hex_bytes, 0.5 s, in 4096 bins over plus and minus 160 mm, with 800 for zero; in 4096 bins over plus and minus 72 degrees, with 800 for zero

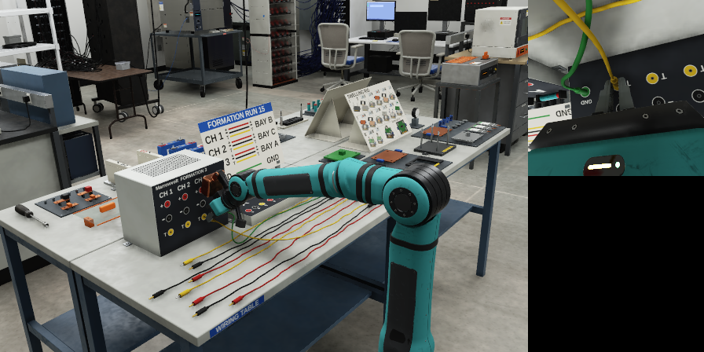R -204 716 1552, -56 66 49, -66 0 -75, 11. Camera 795, -2 35 94, 100 5 0

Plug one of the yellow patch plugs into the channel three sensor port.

79A7F7870800800800FED
